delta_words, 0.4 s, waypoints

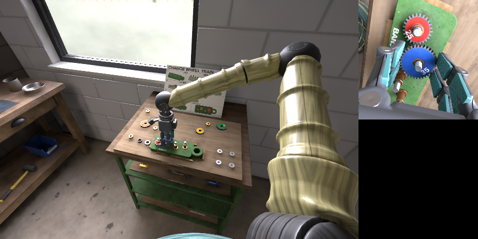R -60 607 570, 0 100 0, 21 0 98, 54. Base. Head -29 40. Camera 675, 0 64 77, 100 0 0

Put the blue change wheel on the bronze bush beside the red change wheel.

R down 14 close 10 B500500500 E500500
